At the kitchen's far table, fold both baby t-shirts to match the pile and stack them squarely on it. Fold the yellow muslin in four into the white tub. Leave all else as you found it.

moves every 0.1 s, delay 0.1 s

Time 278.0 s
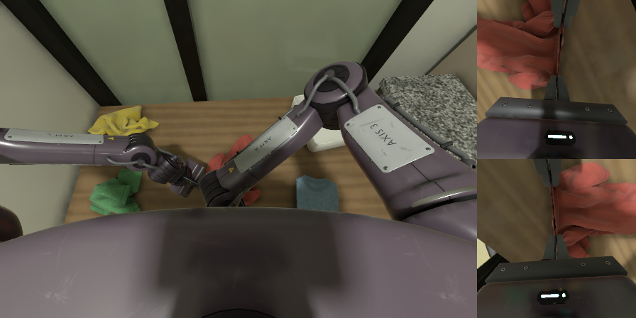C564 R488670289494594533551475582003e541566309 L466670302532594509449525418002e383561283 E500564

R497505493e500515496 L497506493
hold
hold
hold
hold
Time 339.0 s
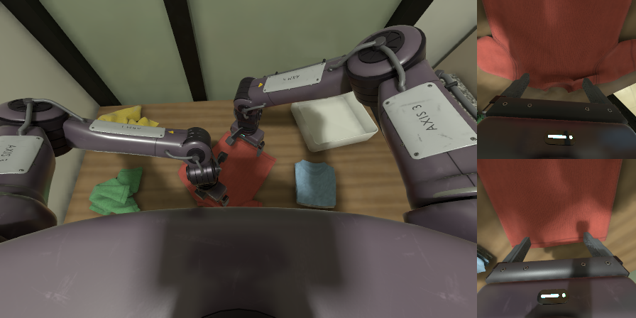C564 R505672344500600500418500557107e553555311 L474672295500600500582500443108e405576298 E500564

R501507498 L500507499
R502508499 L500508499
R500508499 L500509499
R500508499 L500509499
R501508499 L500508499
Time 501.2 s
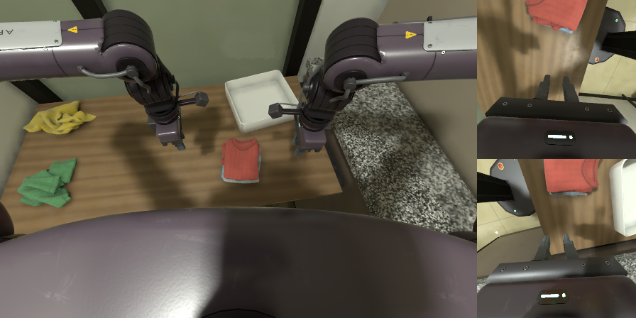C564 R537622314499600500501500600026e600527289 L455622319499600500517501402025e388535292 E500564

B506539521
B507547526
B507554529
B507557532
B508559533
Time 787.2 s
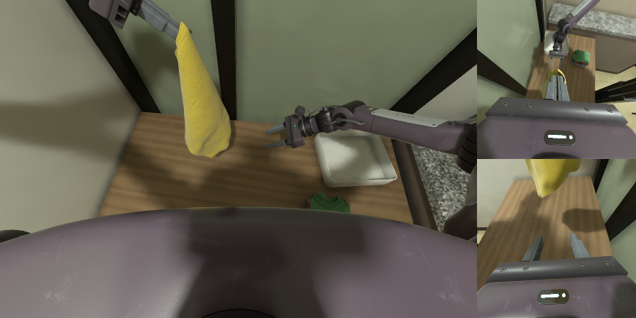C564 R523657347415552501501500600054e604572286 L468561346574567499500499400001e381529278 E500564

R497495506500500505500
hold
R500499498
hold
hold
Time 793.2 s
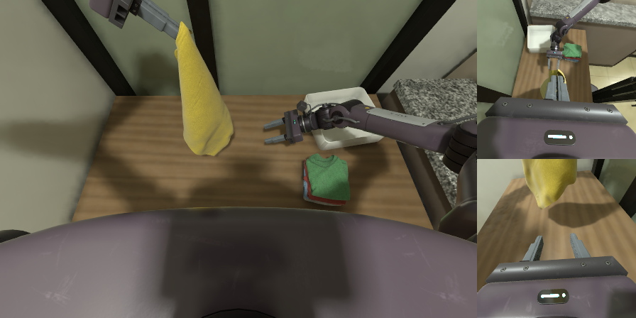C564 R522656349412547501501500600054e603574286 L468561346574567500500499400001e381529278 E500564

hold
hold
hold
hold
hold
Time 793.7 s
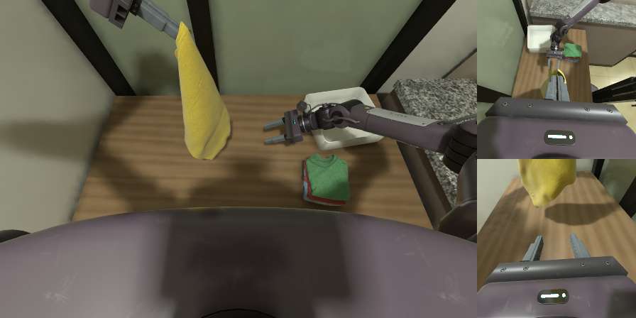C564 R522656349412547501501500600054e603574286 L468561346574567500500499400001e381529278 E500564

hold
hold
hold
hold
hold
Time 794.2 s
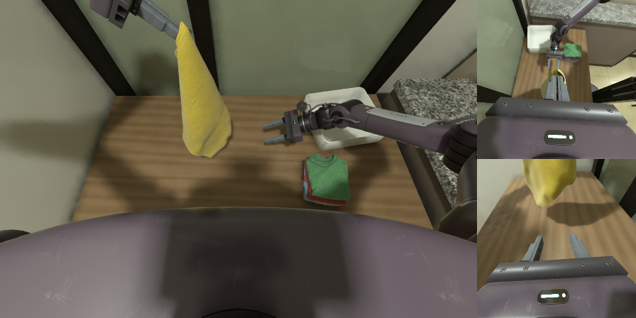C564 R522656349412547501501500600054e603574286 L468561346574567500500499400001e381529278 E500564

hold
hold
R502498498500500499485 L502500502502500501500
R503497498 L503500505503501502500
R504496498500500499500 L504499507504501502500
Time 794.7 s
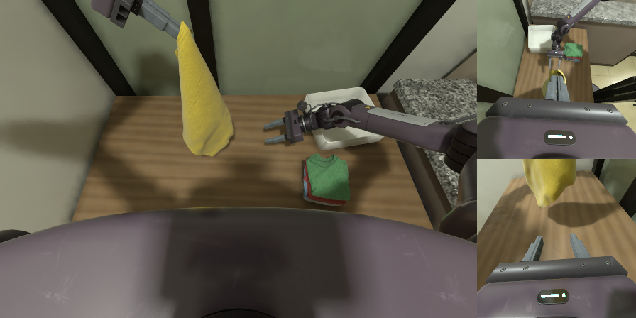C564 R523656349412548501501500600054e604573286 L468561348573568501499502400001e382529279 E500564

R504496498500500498500 L504500508504500502500
R504495498500500498500 L504500508504500502500
R504495497500500498500 L504500508505501502500
R504495497500500498500 L504500508505501502500
R504495497500500498500 L504500509505501502500
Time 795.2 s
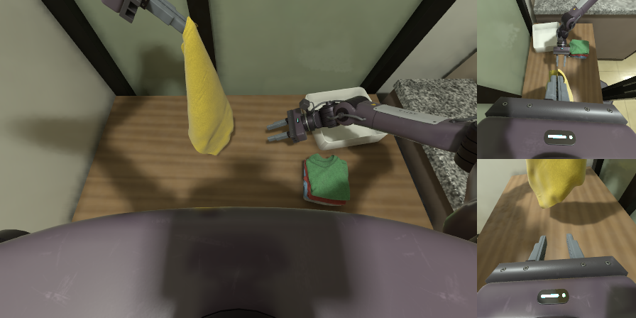C564 R525653348414551501501500600039e606570285 L470561353571570505498510401001e384527281 E500564

R504495498500500498500 L504500510505501503500
R504495498500500498500 L504500510505501503500
R504495497500500498500 L505499510505500502500
R505495497500500498500 L505499510506500502500
R504495497501500498500 L505500510506501503500
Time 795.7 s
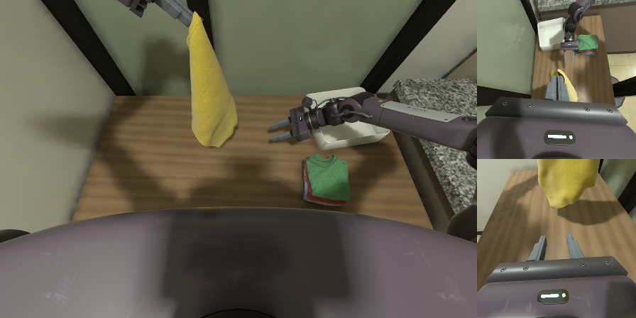C564 R527651347416554501501500600039e608568284 L473562359567573511495519402001e388525285 E500564

R504495497500500497500 L505500511506501503500
R505495497500500497500 L505500512506501503500
R505495497500500498500 L505500512506501503500
R505495497500500498500 L505500513506501503500
R504495497500501497500 L506500513506501503500
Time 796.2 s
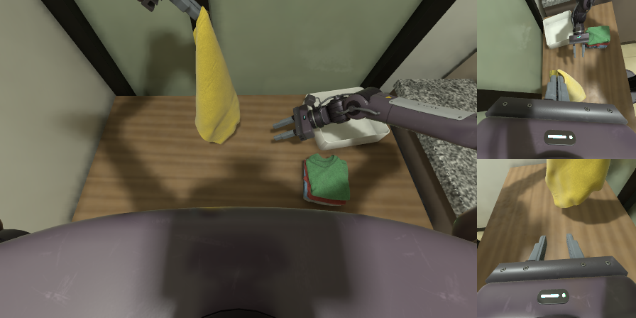C564 R530649346419558501501500600039e610565282 L476562367563575518492529405001e393522288 E500564

R504495497500500497500 L506500513506501503500
R504494497500500497500 L506500514507500503500
R504494497500500497500 L506501516507500503500
R504494497500500497490 L507502517507500502500e513496508
R504495497500500497500 L508502519507499502500
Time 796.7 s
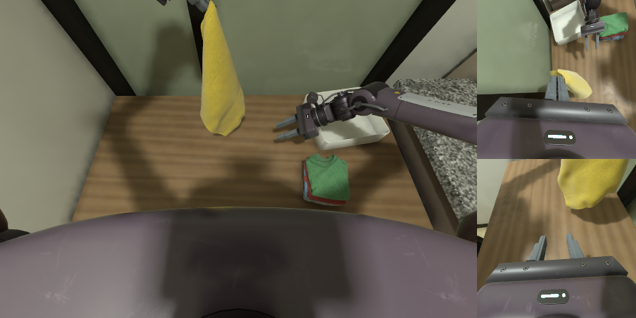C564 R532646345422563502502500600039e612562281 L480563376559576526489540409001e398520292 E500564

R504495496500500497500 L508502520508499503500
R504495497500500497500 L508504520508500503500
R505495497500500497500 L508504520508499503500
R504495496500500497500 L508505519508499503500
R504494496500500497500 L507506516507500502500
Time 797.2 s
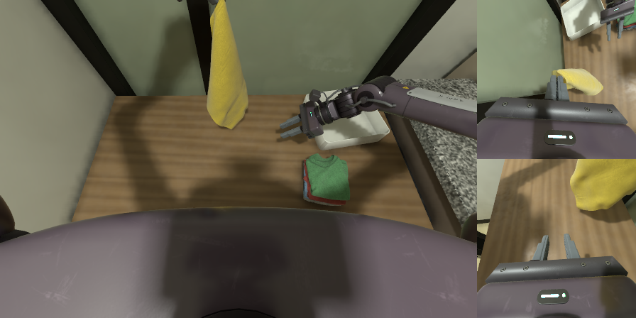C564 R535644344425567502502500600029e613559279 L484565387555575537487551415001e404520296 E500564

R504495496500500497500 L506506513507500502500
R504495497500500497500 L505506510508499503500
R504495496500500497500 L503507506507499503500
R504494496500500497500 L502509501505499503500
R504495496500500497500 L502513495502498503500
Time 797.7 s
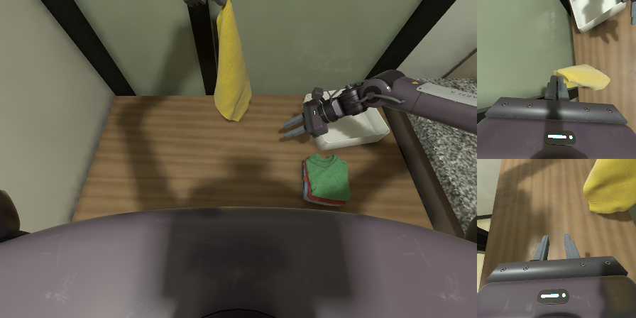C564 R537642342429571502502500600029e615557277 L487569393550573547485561422001e407521298 E500564

R504495497500500497500 L501518491500498503500
R503495496500500497500 L500521488499498503500
R503495496500500496500 L500523485499498503500e499503501
R503495497500500496500 L499523484500498503500
R503495497500500497500 L498521484500498503500
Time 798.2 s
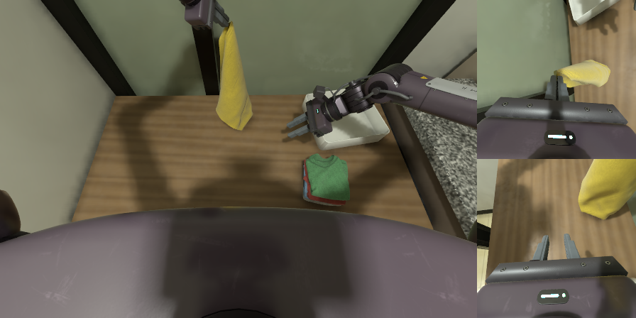C564 R540639341434575502503500600029e616555276 L488581388544576548484560421001e406523299 E500564

R503495496500500497500 L498520483499498503500
R503495496500500497500 L498517483499498502500
R503495497500500497500 L497515483499498501500
R502496497500500497500 L497515483500498501500
R502496497500500497500 L497515482500499501500
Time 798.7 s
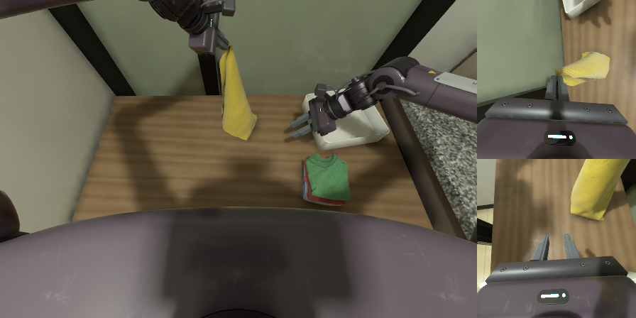C564 R542637340439579502503500600029e617553275 L487592379539578549485558420001e402527298 E500564

R502495497500500497496 L497514481499499501500
R501495497500500496500 L498514480499499501500e497501498
R501496497500500496500 L498513480500498501500
R501496497500499497500 L497513480500498501500
R501495497500500497500 L497513480499499502500
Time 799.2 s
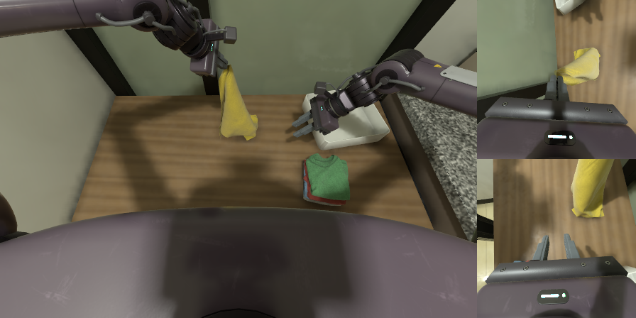C564 R543635339444583501502500600025e617551275 L486600369535579550486557419001e399528296 E500564

R501495497500500497500 L497513481499499501500
R501496496500500497500 L497513481500499501500
R501496497500500497500 L497513481500499501500
R501495497500500497500 L498513482499499501500
R500495497500500497500 L498513482499499501500
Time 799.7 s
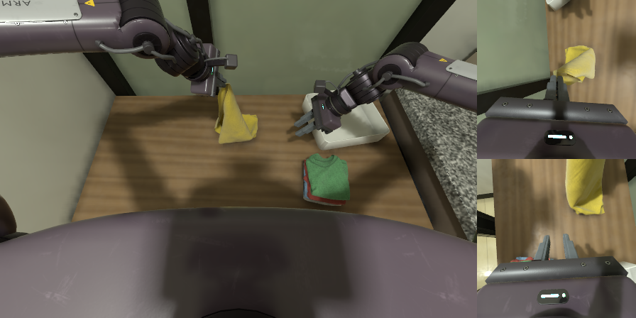C564 R544632338448586501502500600025e617549275 L486607359533581549487556418001e397530295 E500564

R500496497500500497500 L497513482499499501500
R500497497500500497500 L497512483e499502500
R500496497500500497500 L498512483
R501496498 L498511483499500500500
R501497498500500498500 L498511483
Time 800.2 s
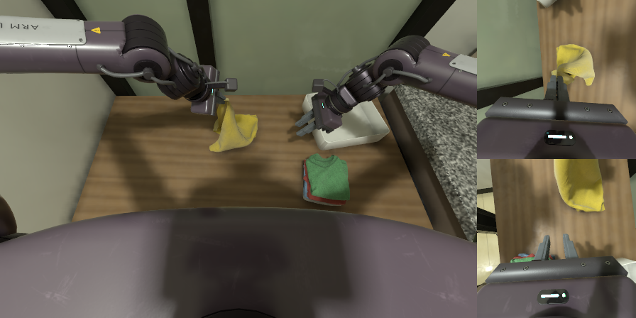C564 R545631337453588501502500600025e617548275 L485614351531582549487555417001e395532295 E500564

R501498498500500497500 L498511484499499501500
R500498498500500497500 L498510485
L499505491
L499501496
hold
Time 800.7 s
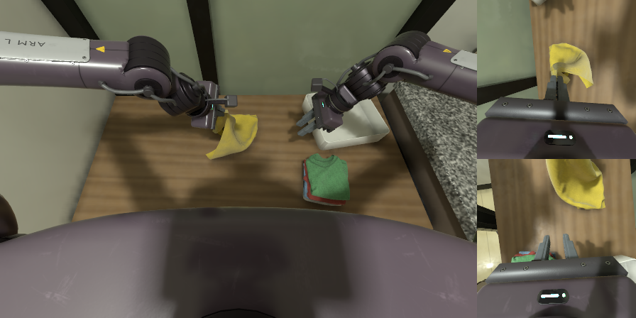C564 R545630337456590501503500600025e617548276 L484619344530582548487553416001e395534295 E500564

R499499499
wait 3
R499499498 L499499499
hold
hold
L499499499
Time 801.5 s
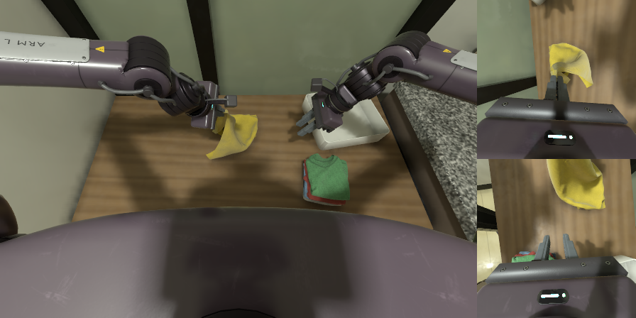C564 R545630336456590501503500600025e617548276 L484619344530583548487553416001e395534295 E500564

hold
L499500497
R500499499500500499500 L499504492
R500498499500500498500e497495505 L498509487499500500500
R499498499500500497500 L498510484499499500500
R499499498500500497500 L498509484
R499500498500500498500 L498509486500500501500e502501502
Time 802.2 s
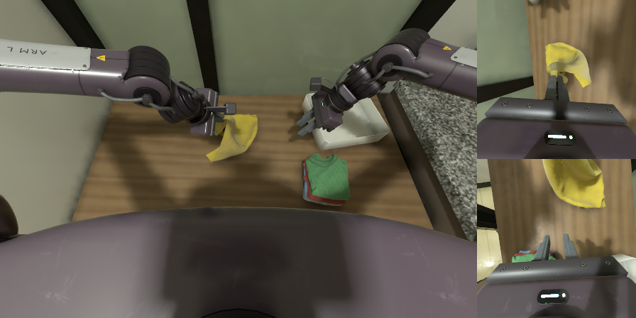C564 R545630337459591501503500600025e616546277 L483622339530583547488552416001e394536294 E500564

R500499499500500498500 L498509486499500501500
R500499499500500498500 L499509486
R499500499500500498500 L499509486
R499500500500500498500 L498508487499500500500
R499500501500500498500 L498507488
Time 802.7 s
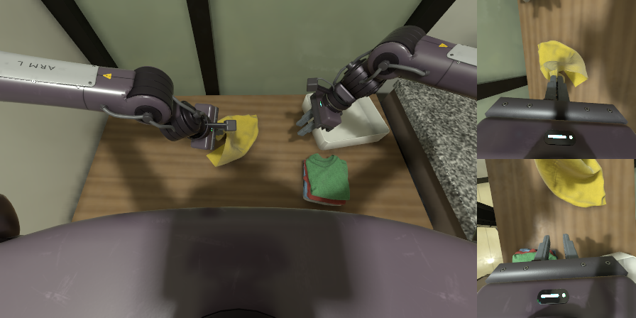C564 R545630336462592501503500600025e615545278 L483627333529584546487551415001e394538295 E500564

R498501502500500498500 L498507488
R497501503500500498500 L498507488500499501500
R497502503500500498500 L498507488
R497502503 L499506490
L499503494499500500500
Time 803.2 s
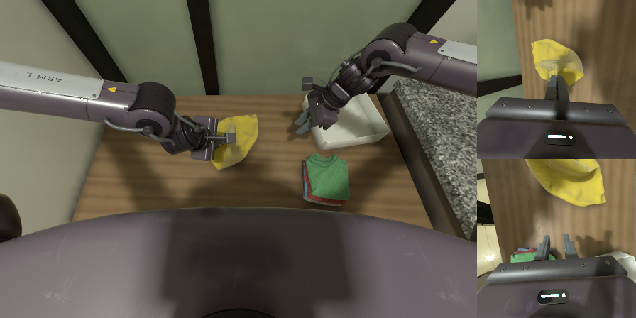C564 R544631339465594501503500600025e613545282 L482632326528584546487550415001e394540296 E500564

R499499500
L500499499
hold
hold
hold
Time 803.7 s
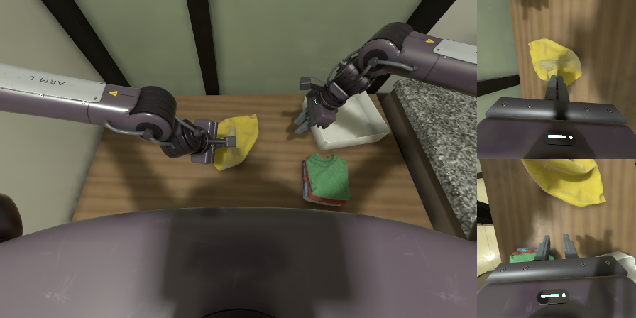C564 R544631339465594501503500600025e613545282 L482633325528585545487550414001e394541296 E500564

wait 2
L499503493
L498507487499500500500e502501502
L497509483498499501500
L498510482498499501500
L498512481498500501500
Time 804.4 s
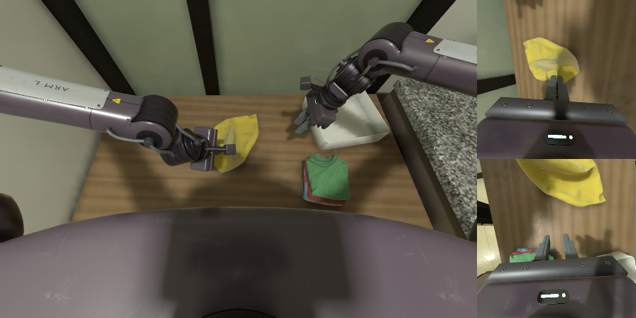C564 R544631339465594501503500600025e613545282 L481637319526586543488548413001e395542297 E500564

L497514481498500501500
L497516480497500501500
L497516480497500501500
L497517480497499502500
L497518480497499502500e508510507
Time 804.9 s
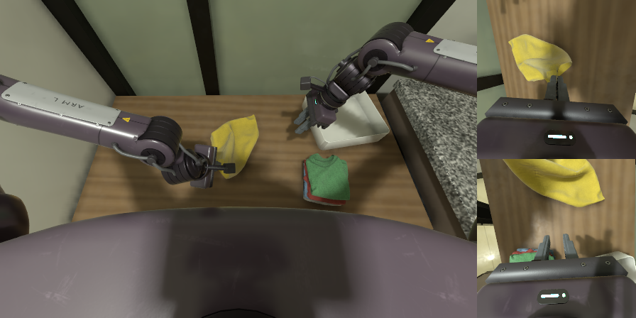C564 R544631339465594501503500600025e613545282 L480646309524589539487543411001e397548299 E500564

L498519481497500501500
L498519482497500501500e500519499
L497520482497499501500e498523497
L497520483497499501500e499520498
L497520485497500502500
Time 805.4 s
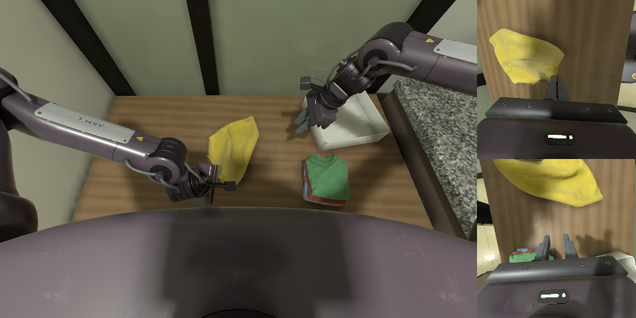C564 R544631339465594501503500600025e613545282 L479657299521592534487537408001e398558299 E500564

L497519486497500502500
L498518488498500501500e499516496
L499517489498500501500e495520493
L498515490498500501500
L498513492498499500500
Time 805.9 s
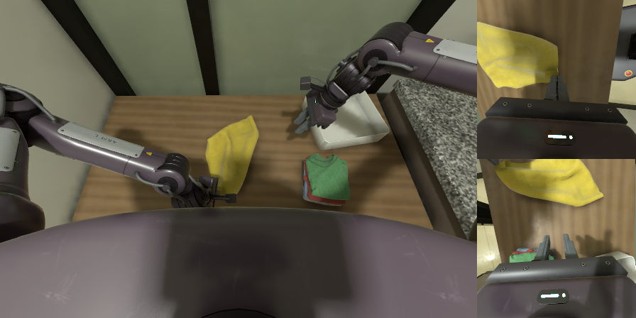C564 R544631339465594501503500600025e613545282 L478667293518594530486532406001e399567297 E500564

L499507494
L499502497
hold
hold
L500499499500500500522
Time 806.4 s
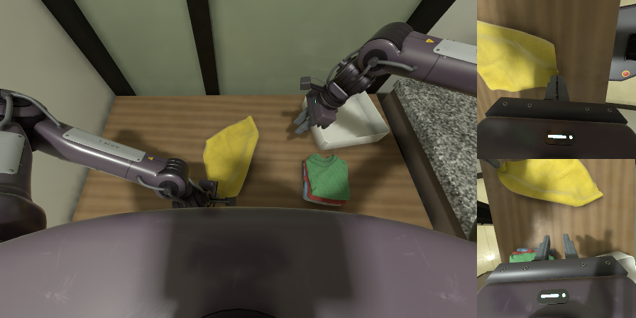C564 R544631339465594501503500600025e613545282 L478669292519594529487531406001e399568297 E500564

hold
hold
L499500499
hold
hold
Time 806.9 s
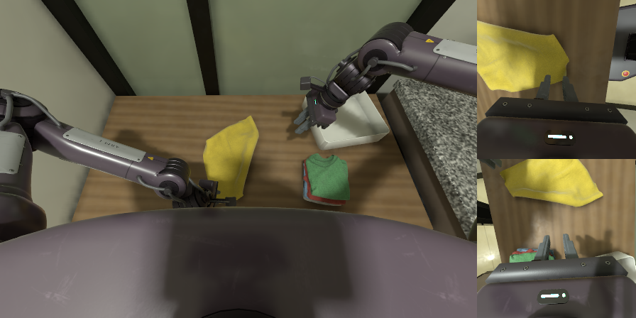C564 R544631339465594501503500600025e613545282 L478669292518594529487531406023e399568297 E500564

hold
hold
L499494498498500501500
L498488496495500502500
L496484496494499503500
L495484497493499503500
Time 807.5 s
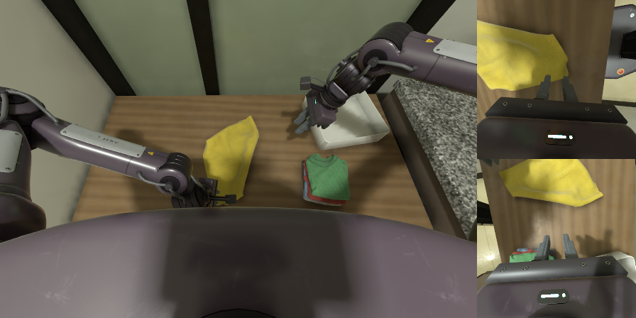C564 R544631339465594501503500600025e613545282 L477665291516596523487525404023e399566298 E500564

L494483497493499503500
L491483498494498503500
L488482500495498503500
L485481503496498502500
L481481506496498502500
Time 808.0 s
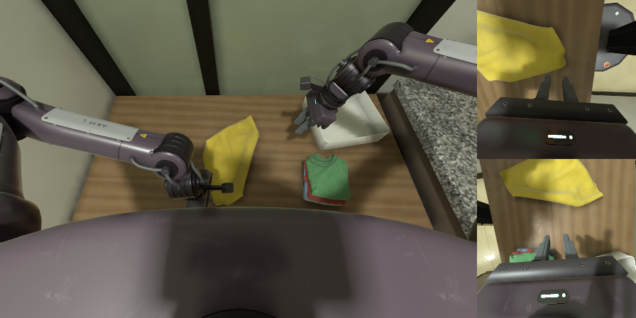C564 R544631339465594501503500600025e612545282 L472656291511599513488515402023e398561298 E500564

L478481508496498502500e483478489
L474481510496498502500e479479484
L472481512495498502500
L471482513495498503500
L471483514496498503500
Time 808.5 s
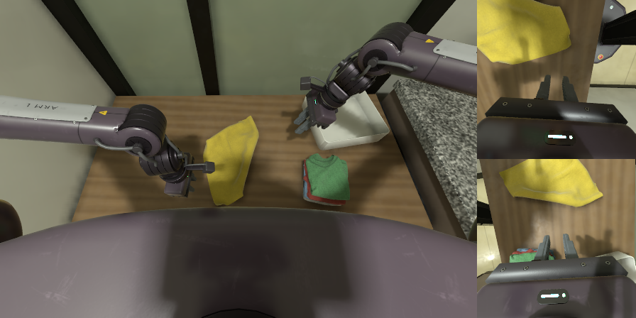C564 R544631339465594501503500600025e613545282 L457645297506600504492505400023e385549288 E500564

L472485515496498502500
L473487514497499502500
L475488515498499502500
L477489515
L478490516500499501500
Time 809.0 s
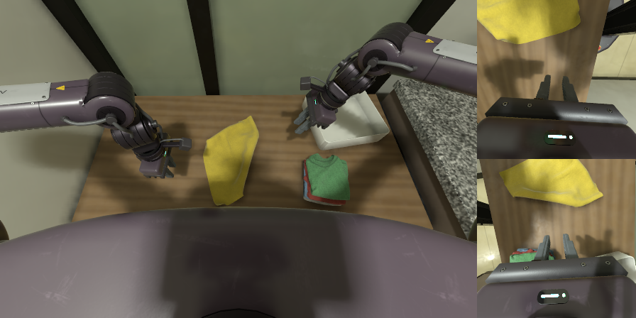C564 R544631339465594501503500600025e613545282 L444638305503600500494500400023e379546280 E500564

L479491516501499502500
L480492517501499502500
L481493517
L483495515500499501500e500495499
L484495515
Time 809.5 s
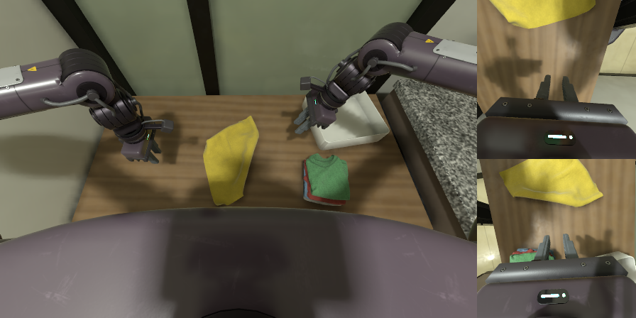C564 R544631339465594501503500600025e613545282 L432634316501600500496500400023e375544274 E500564

L486496514500499501500
L488497512e501496502
L493498507e501496502
Le501497502
L500499498
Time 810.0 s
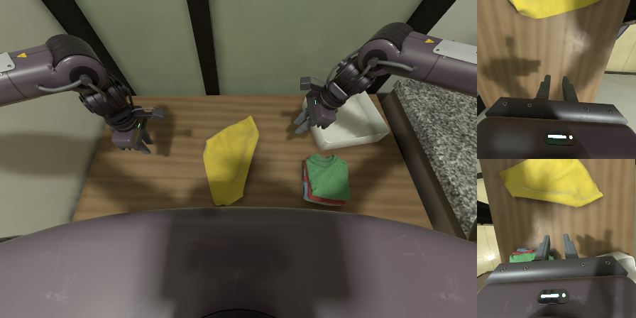C564 R544631339465594501503500600025e613545282 L427633321500600500497500400023e375542274 E500564

hold
hold
hold
L501500499
hold
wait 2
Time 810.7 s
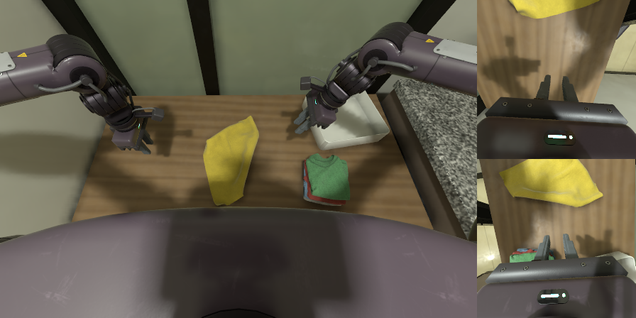C564 R544631339465594501503500600025e613545282 L427632321500600500497500400023e375542274 E500564

R493500495500500499514 L503500501500503500500
R486500490500501498500 L505501504500507500500
R482500488500502497500 L506502506500509500500
R480501488500502497500 L506502507501510500500
R479501488500502497500 L508502508501511500500
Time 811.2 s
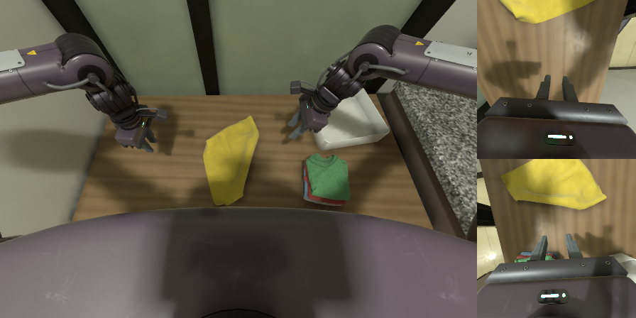C564 R538632335469595501505500600040e611545284 L429633323500600500486500401023e377542277 E500564

R478501486500502497500 L509502508500512500500
R478503485500502497500 L509503508500512500500
R477504485499503497500e484499516 L509504508500512500500
R476504484499503497500 L510505508500513500500
R475504483500503497500 L511506509500514500500
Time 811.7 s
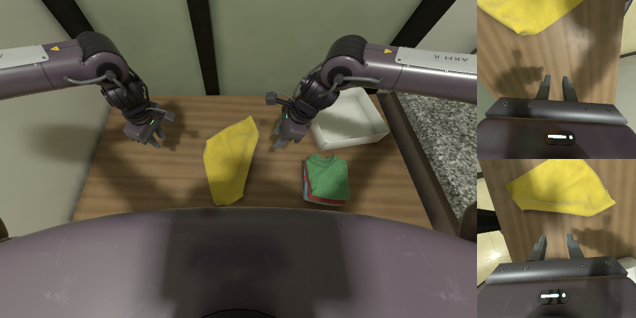C564 R525634328474597502509501600039e606546290 L434636328500600500464500407023e381542283 E500564

R475505482500503497500 L512506509500515500500
R475505482500503496500 L512506508501515500500
R475506481500503496500 L512507508501515500500
R475507480500503496500 L513508509500515500500
R476508480499503496500e471503517 L514508509500515500500
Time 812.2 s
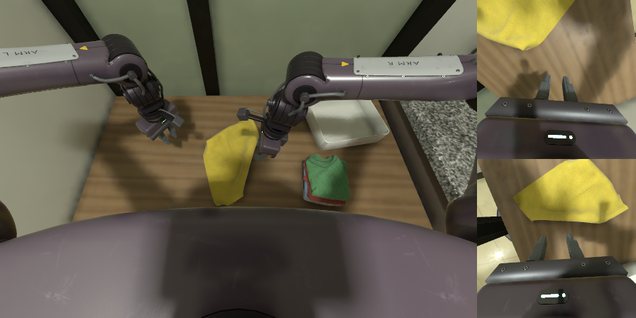C564 R511637319481598503515500599039e594548299 L441640334500600500439500421023e388542290 E500564

R476508481499503496500e470502515 L515508509500516500500e517501515
R476508480500503497500e468505515 L515508509500516500500e518498515
R476508478500503497500 L517508509501515500500e519500515
R475511476499503496500 L519509508500515500500
R474512475499503497500 L520508510500516500500
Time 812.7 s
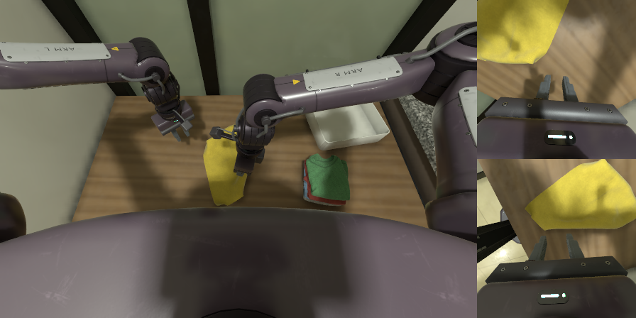C564 R496643306490599502522500598039e573551309 L451646340500600500416500445023e399543299 E500564

R475514475499503497500 L521510510501515500500
R476515475499502497500 L521511509501515500500
R477516476500502497500 L520511508500515500500
R480517477500503497500e465507501 L519511507500514500500
R484518481499503498500e467501499 L516513506500513500500
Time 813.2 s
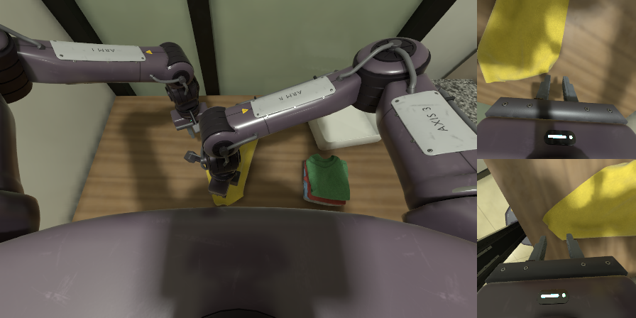C564 R484651294495600502526500597039e556557311 L461651345500600500405500469023e408545304 E500564

R487518485499502498500e474503498 L513513505500513500500
R491517489499502498500 L511514504501512500500
R495517492499502498500 L508515502501511500500
R499518496500502498500 L505515501500509500500
R500518498 L503516500500507500500
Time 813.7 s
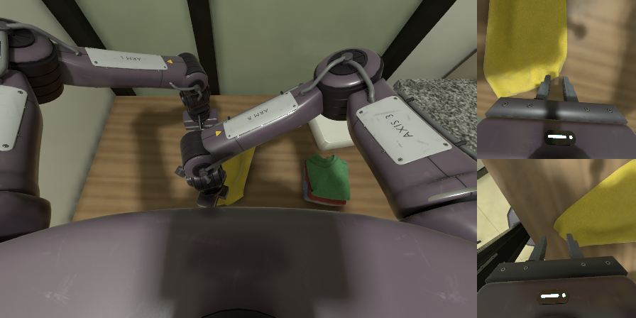C564 R478662288500600500531500595039e541562309 L466660348500600500400500493023e418550308 E500564

R501518499 L501521499500504500500
R501517499 L500522499
R501511500e502511498 L501514498
Le504502501
hold
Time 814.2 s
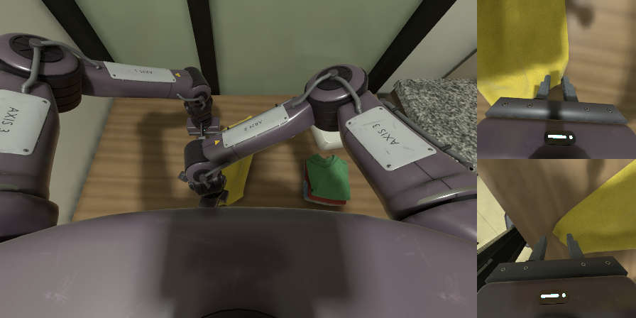C564 R478669288501600500531500595039e540567308 L467669348500600500400500497023e421555309 E500564

hold
hold
hold
R502499499
hold
R502500499
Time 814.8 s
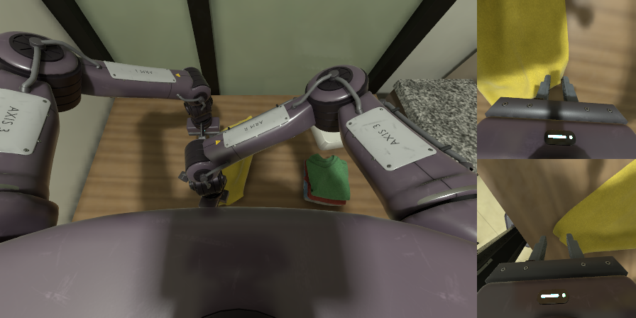C564 R478669288500600500531500595039e541567308 L467669348500600500400500497023e421554309 E500564

hold
hold
hold
R500506499 L501506499
R499513500 L501514499
R499518500501500500500 L500518499
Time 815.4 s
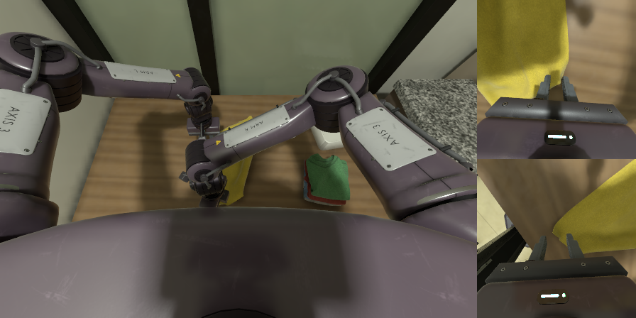C564 R478671288500600500531500595039e540569308 L467671348500600500400500497023e422557309 E500564

R499519500 L501519499
R499518499501501500500 L501518498501501499500
R500515499 L500515498
R500508499 L500508499
hold
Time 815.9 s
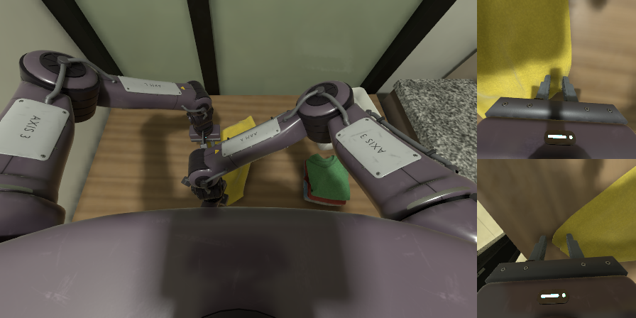C564 R478681289501600501532498595039e538574306 L466681348501600500400501497023e424562309 E500564

hold
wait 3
L501498499
hold
hold
hold
